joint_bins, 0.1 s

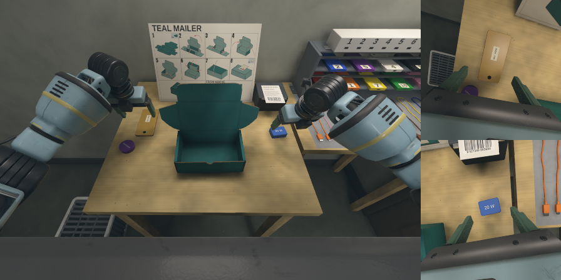R joints 69 41 -50 94 50 -85 32, 585 -269 914, 36 4 -93, 12 -99 0, 84. L joints 76 28 -46 74 48 -93 30, 631 262 926, 24 0 -97, 2 -100 1, 97. Torso joints 468. Base. Head 0 52. Camera 149 0 1381, 62 0 -78, 0 -100 0

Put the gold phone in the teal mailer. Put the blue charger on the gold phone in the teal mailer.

128 128 128 128 128 128 128 194 129 126 128 121 128 131 125 226 128 128 128 128 128 128
